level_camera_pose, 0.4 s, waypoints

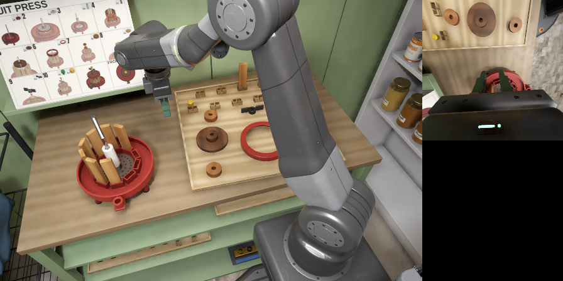R -163 604 661, 0 100 0, 23 0 -97, 28. Base. Camera 833, -4 75 66, 100 5 0
R459651415500600500523500403028 B500500500

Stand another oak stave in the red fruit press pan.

R477653439500600500522500402028
